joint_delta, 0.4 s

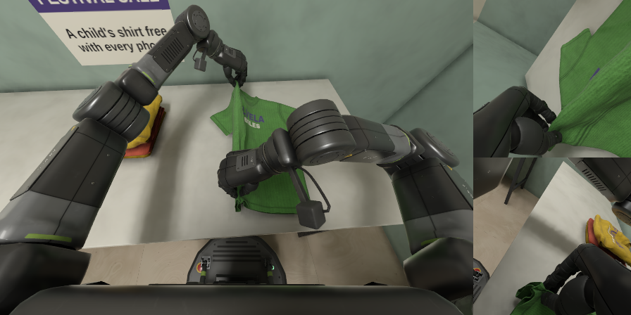R joints 77 32 -62 140 -98 77 -165, 266 0 100, -3 3 -100, 4 100 3, 1, tips 14 34 125, 21 50 125, 6 51 126, -12 48 122, -28 49 110. L joints 92 7 -62 40 94 -71 -68, 687 2 98, 25 -5 -97, 0 100 -6, 0, tips 14 -40 125, 20 -56 125, 1 -51 127, -13 -47 122, -28 -49 109. Torso joints 192. Base. Head 0 50. Camera 143 0 459, 52 0 -85, 0 -100 0

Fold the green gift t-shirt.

R553477546477577518526499t506537483i498479490m499489494r500500500l500500500 L527524506532522494516500t505464481i500516493m504514493r500500500l500499500 B500500500 E501500
